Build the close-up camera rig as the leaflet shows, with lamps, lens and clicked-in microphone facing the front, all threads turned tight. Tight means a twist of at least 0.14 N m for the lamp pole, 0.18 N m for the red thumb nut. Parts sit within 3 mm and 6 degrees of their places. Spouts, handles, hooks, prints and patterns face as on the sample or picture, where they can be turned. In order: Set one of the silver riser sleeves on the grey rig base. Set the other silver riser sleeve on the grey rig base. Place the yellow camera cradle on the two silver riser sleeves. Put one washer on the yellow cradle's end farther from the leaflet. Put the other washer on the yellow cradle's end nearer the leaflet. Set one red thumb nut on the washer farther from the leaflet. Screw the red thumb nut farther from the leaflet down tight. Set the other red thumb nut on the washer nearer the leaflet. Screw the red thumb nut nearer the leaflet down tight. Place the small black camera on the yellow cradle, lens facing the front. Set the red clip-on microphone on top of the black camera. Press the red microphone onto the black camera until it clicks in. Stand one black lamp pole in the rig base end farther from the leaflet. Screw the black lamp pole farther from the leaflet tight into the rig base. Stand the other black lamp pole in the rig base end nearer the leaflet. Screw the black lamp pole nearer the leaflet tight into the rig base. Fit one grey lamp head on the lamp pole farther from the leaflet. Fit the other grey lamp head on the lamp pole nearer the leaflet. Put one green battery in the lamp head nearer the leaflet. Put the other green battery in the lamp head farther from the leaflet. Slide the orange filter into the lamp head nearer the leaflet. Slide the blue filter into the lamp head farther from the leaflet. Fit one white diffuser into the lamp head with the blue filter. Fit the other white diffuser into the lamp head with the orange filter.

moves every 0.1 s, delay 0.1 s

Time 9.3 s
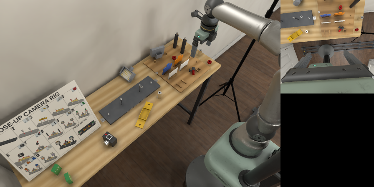C555 R575684442500600500574500567110e622619365

Re499490500
Re498486501
Re498484501
Re498483501
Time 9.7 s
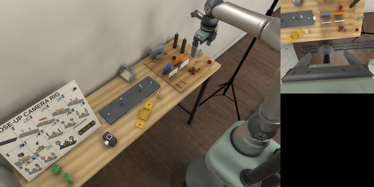C555 R575684442500600500574500567110e621614365

Re498483501
R500500500e497484501
Re497486501
R500499500e498490501
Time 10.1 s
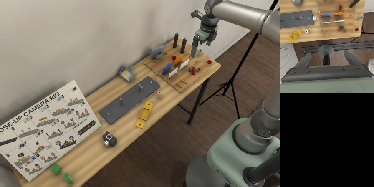C555 R575684442500600500574500567110e620607365

Re499494501
hold
hold
hold
hold
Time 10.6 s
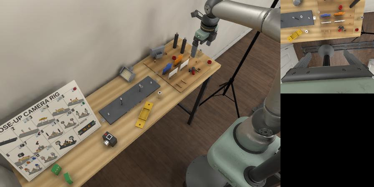C555 R575684442500600500574500567110e620605366

R503502510
R507507520
R511518530
R514528535500500500495
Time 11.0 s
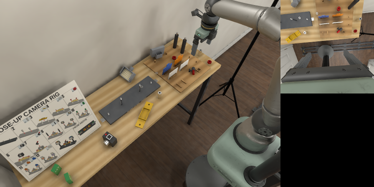C555 R578688450500600500574500567110e615607370

R514532538
R514532538500500500489
R514532537
R514532537501500500492
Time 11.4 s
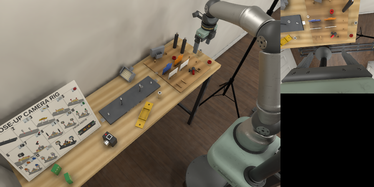C555 R584702466500600499574501567097e605613384

R514532538
R514532537501500500492
R514532537
R514532538500500500492
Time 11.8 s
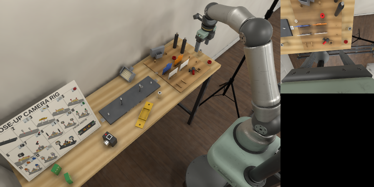C555 R591717483500600500574500568081e599623400

R515532538
R514533537501499500492
R514532537
R513532537501500501491
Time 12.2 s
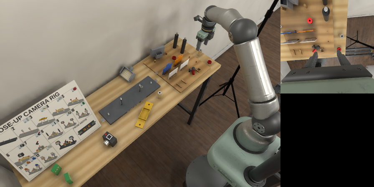C555 R597731500500600500573500568065e599637417

R514532537e504537533
R513530535500500500482
R509525525
R506519515
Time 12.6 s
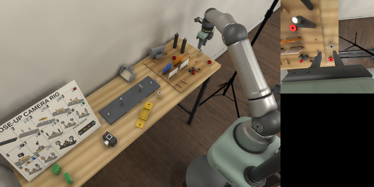C555 R603745514500600499573501568038e602653430

R502509506
R500503502
hold
hold
R501512501
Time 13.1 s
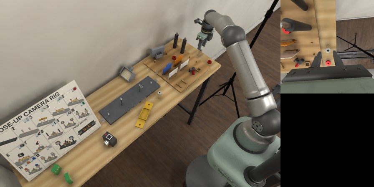C555 R603747516500600500573500568038e602655432

R502524501
R502527501
R501521500501500500500
R500513499
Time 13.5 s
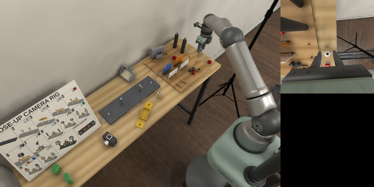C555 R604756517500600500573500568038e602660435

R499505500
hold
hold
R500500500500500500472
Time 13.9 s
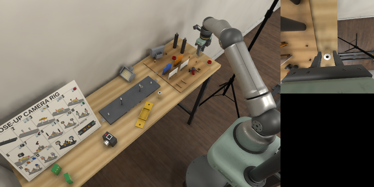C555 R604759516500600500573500568038e602661435

hold
hold
hold
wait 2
R499483499
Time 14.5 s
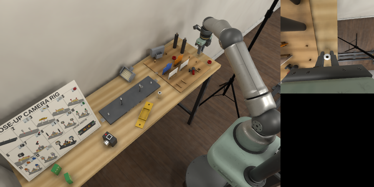C555 R604759516500600500573500568020e602661435

R496465497
R486458489500499500500
R476463481
R467472473500498500500
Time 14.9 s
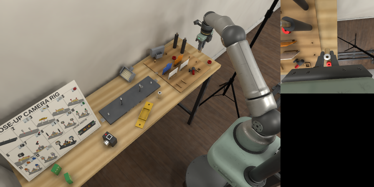C555 R599745513500600501573500569020e600650428

R461481469500497500500e479478473
R459486468499497500500e478482473
R458487467499497500500
R459487467500497500500
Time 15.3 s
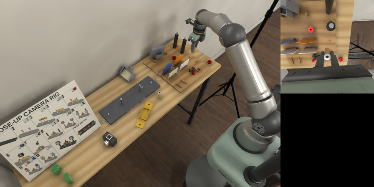C555 R582736500500600501570500572020e591640415

R459488467500496500500
R458490468499496500500
R458491468499497500500
R457492467500497500500
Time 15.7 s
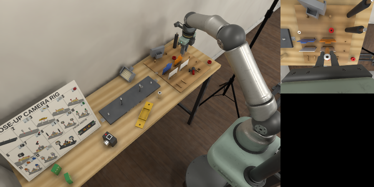C555 R564731485500600500566500575020e585634404

R457493466500497500500
R458496466500497500500e485497477
R458497467500497500500e484499478
R458498467499497500500
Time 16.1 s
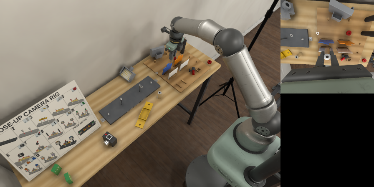C555 R545729470500600501562500578020e579632394

R457499467499497500500
R457502467500497500500
R457502466500497500500
R458503467500497501500
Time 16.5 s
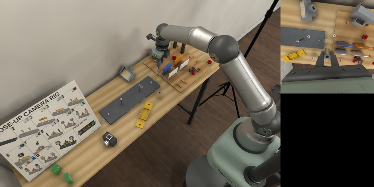C555 R525729455500600500559500581020e573634387

R458503467500497501500
R458505467500497500500
R461507469500497500500e481514485
R473514479
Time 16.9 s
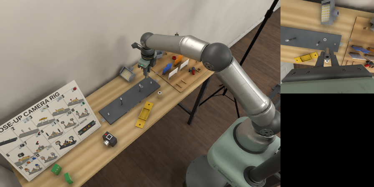C555 R507730440500600500555500584020e565639380

R487517490500499501500
R497512498
R500504500
hold
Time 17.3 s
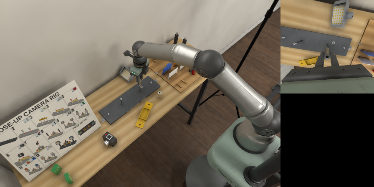C555 R501736436499600500553500585020e563641380

hold
R500501500500500499500
R501503500
R501505500
R501505500
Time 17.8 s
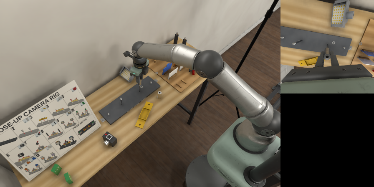C555 R502737436500600500553500585020e562642380

R500505500
R500505500
R500505500
R500505500
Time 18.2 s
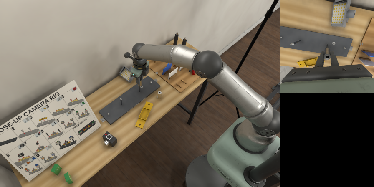C555 R502739436500600500553500585020e562643380

R500505500
R500504500
R500504500
R500505500
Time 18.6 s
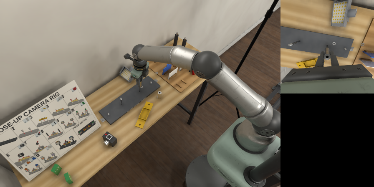C555 R502741436500600500553500585020e561643380

R500508500
R500500500
hold
hold
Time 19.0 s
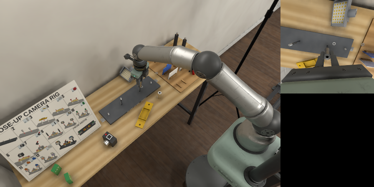C555 R502741436500600500553500585020e561643380

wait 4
R500500500
R500501501
hold
hold
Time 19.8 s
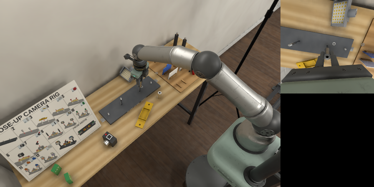C555 R502741437500600500553500585020e561644381

R501500500
R501502500
R500504500
R500505500
R500505500
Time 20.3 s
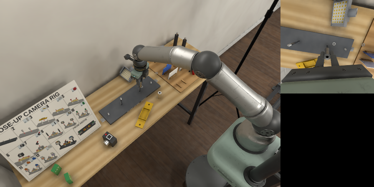C555 R502743437500600500553500585020e561644381

R500505500
R500505500
R500505500
R500504500
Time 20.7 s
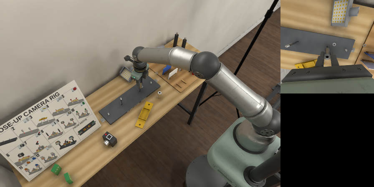C555 R502745436500600500553500585020e560645381

R500504500
R500505500
R500505500
R500505500
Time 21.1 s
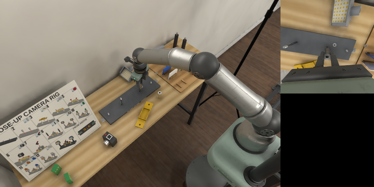C555 R502747436500600500553500585020e560646382

R500505500
R500505500
R500505500
R500505500
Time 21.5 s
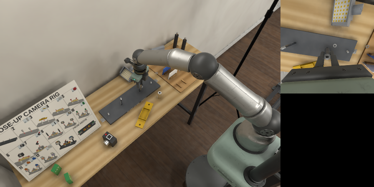C555 R502749437500600500553500585020e559647382

R500505500
R500505500
R500505500
R500505500
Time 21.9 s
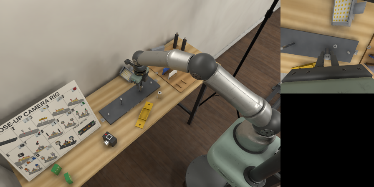C555 R502752437500600500553500585020e559648382

R500505500
R500505500
R500505500
R500505500
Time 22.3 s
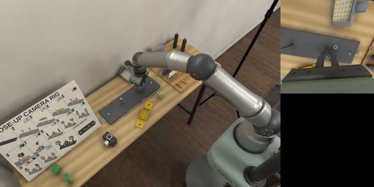C555 R502754437500600500553500585020e558649383

R500504500
hold
hold
R500501500500500500512
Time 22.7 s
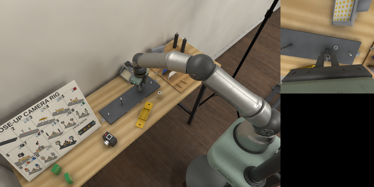C555 R502755437500600500553500585020e558650383

hold
R500500500
hold
R500492500
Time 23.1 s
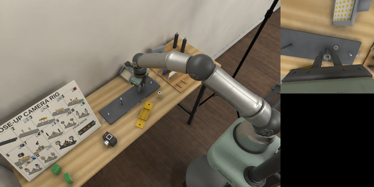C555 R502755437500600500553500585032e558650383

R500478500
R503464499
R507457498
R516460495
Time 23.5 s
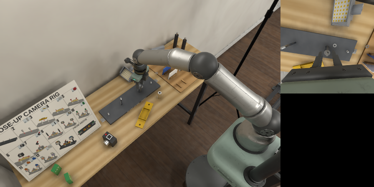C555 R503744436500600500553500585032e563642381

R528469491
R537484489e522471485
R540504488
R538520488
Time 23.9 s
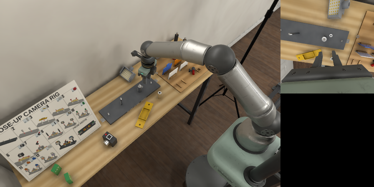C555 R516733432499600500553500585032e572630375

R535528490
R527528492500500499506
R516523495
R508515498
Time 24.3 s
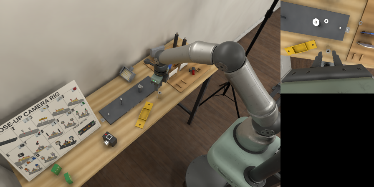C555 R529745428500600500553500585038e574628376

R503507499
hold
hold
hold
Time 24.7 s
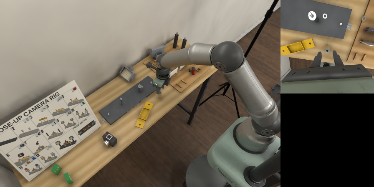C555 R531748428500600500553500585038e574628376

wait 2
R500512501
R500524501500500501500
R500526501
R500521500
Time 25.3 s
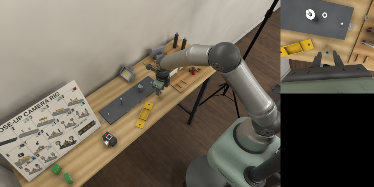C555 R531754428500600500553500585038e571632379

R500513500
hold
hold
R500500500500500500473
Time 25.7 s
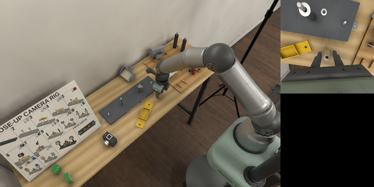C555 R531759428500600500553500585038e570634380

hold
hold
hold
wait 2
R495486498
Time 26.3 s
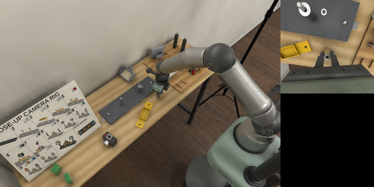C555 R531759428500600500553500585021e569634380

R487472496
R474472492
R462478490
R455481488e486510486
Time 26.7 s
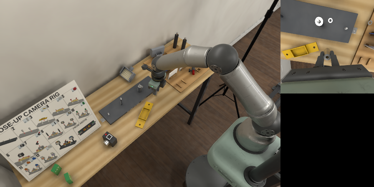C555 R520748425500600500553500585021e569632375

R454482487e484513488
R454483487e485513491
R455483488e485515494
R455482487e484517495
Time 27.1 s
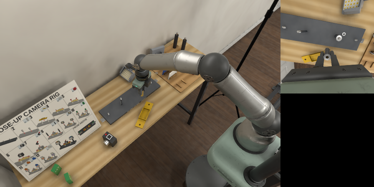C555 R499740419500600500553500585021e562638370

R455483487
R455484487
R458488489
R471501492
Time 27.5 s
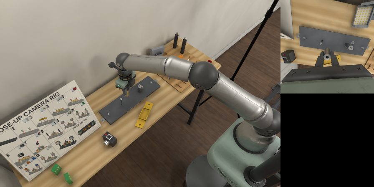C555 R480733414500600500553500585021e555649370

R486512497
R495510500
hold
hold
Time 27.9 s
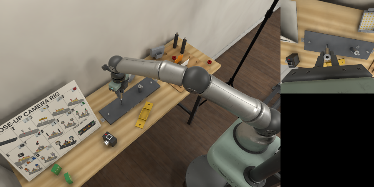C555 R476736413500600500553500585021e552653371

hold
R500501500
R500502500
R500504500
R500505500
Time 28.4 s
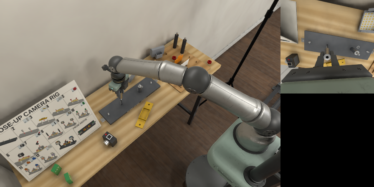C555 R476737413500600500553500585021e552653371

R500505500
R500505500
R501505500
R500505500
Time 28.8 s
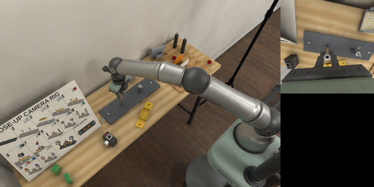C555 R476740413500600500553500585021e552654371

R500505499
R500505499
R500505500
R500505500
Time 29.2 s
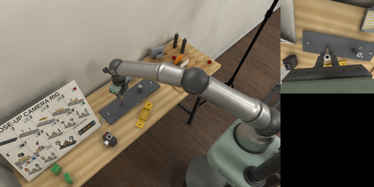C555 R476742413500600500553500585021e551655371

R500507500
R500500500
hold
hold
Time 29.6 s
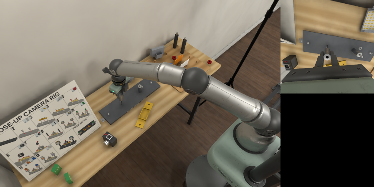C555 R476742413500600500553500585021e551654371

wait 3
R500500500
hold
hold
R500501500
hold
R499501500
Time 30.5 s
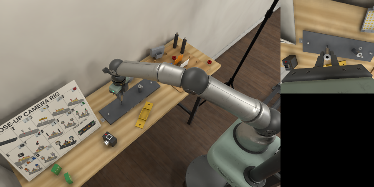C555 R476742413500600500553500585021e551655371

R499501500
R500503500
R501504500
R501505500
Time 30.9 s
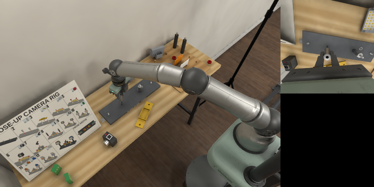C555 R476743413500600500553500585021e551655371

R500505500
R500505500
R500505500
R500505500
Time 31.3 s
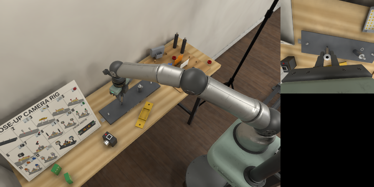C555 R476745413500600500553500585021e551656371

R500505500
R500505500
R500505500
R500505500
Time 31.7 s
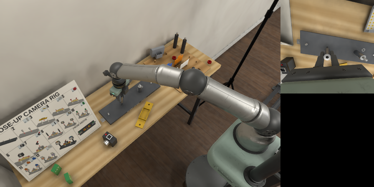C555 R476747413500600500553500585021e550657371

R500505500
R500505500
R500505500
R500505500
